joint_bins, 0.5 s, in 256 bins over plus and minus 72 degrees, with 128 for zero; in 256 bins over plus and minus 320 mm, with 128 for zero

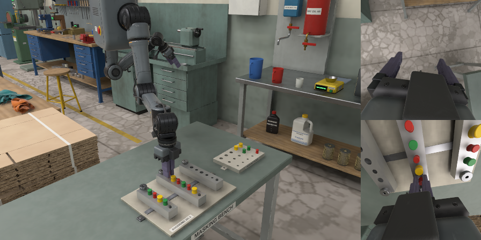R joints -2 13 98 83 2 -96 -29, -27 -710 891, 0 0 -100, -94 -33 0, 11. L joints -9 -5 4 135 -45 -92 38, 430 202 1084, 57 0 -82, 0 -100 0, 94. Torso joints 577. Base. Camera -405 -1616 1526, 40 83 -39, 90 -44 -2

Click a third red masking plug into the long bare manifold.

128 127 128 127 128 130 128 0 128 128 128 128 128 128 128 255 128 128 128 128
